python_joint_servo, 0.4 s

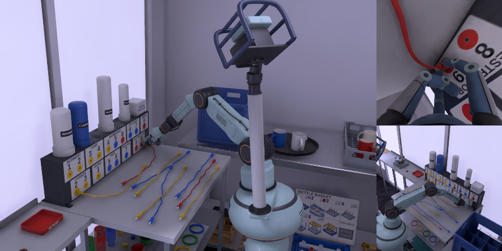R joints 32 53 72 74 26 -93, 687 -331 37, 71 0 -71, 71 0 71, 28, tips 0 28 100, 17 8 145, -16 8 145. Torso joints 286. Base. Camera -283 1545 889, 33 -88 -33, -93 -36 2
arm.servo_j([0.556, 0.924, 1.252, 1.285, 0.448, -1.617])
arm.gripper.move(0.028)
arm.move_thumb(0.000, 0.028, 0.100)
arm.move_index(0.017, 0.008, 0.145)
arm.move_middle(-0.016, 0.008, 0.145)
torso.move(0.286)
base.move(0.000, 0.000, 0.000)

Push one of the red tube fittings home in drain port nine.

arm.servo_j([0.565, 0.882, 1.294, 1.285, 0.467, -1.635])
arm.gripper.move(0.029)
arm.move_thumb(0.000, 0.028, 0.102)
arm.move_index(0.017, 0.009, 0.146)
arm.move_middle(-0.016, 0.009, 0.146)
